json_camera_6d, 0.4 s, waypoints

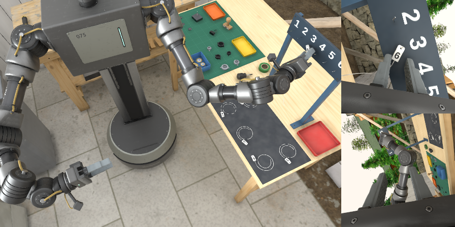R -212 169 817, 89 -38 25, -8 41 91, 40. L 536 -237 952, 72 -63 29, 27 -12 -95, 25. Camera 1916, -7 -49 -87
{"right": {"position": [-0.212, 0.169, 0.817], "rotation": [0.445, 0.830, -0.336, -0.077, 0.409, 0.909], "gripper": 0.040}, "left": {"position": [0.536, -0.237, 0.952], "rotation": [-0.634, -0.769, -0.081, 0.271, -0.122, -0.955], "gripper": 0.025}}

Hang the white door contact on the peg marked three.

{"right": {"position": [-0.212, 0.170, 0.817], "rotation": [0.448, 0.827, -0.339, -0.076, 0.413, 0.907], "gripper": 0.040}, "left": {"position": [0.496, -0.202, 0.935], "rotation": [-0.634, -0.769, -0.082, 0.271, -0.122, -0.955], "gripper": 0.025}}
